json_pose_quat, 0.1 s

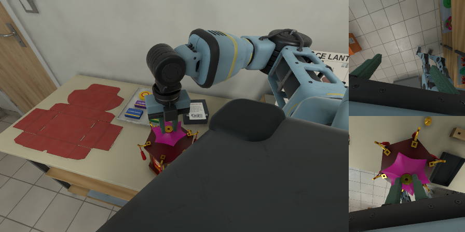R 356 -264 1017, -1 1 -100, -52 -85 0, 25. L 279 403 1147, 0 0 -100, 0 -100 0, 110. Base. Head -45 46. Camera 124 -57 1395, 49 -49 -72, -71 -71 0
{"right": {"position": [0.356, -0.264, 1.017], "rotation": [0.001, -0.962, 0.272, 0.008], "gripper": 0.025}, "left": {"position": [0.279, 0.403, 1.147], "rotation": [0.002, -1.000, -0.001, -0.002], "gripper": 0.110}, "base": [0.000, 0.000, 0.000], "head": [-0.785, 0.809]}

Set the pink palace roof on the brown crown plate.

{"right": {"position": [0.356, -0.264, 1.012], "gripper": 0.000}}
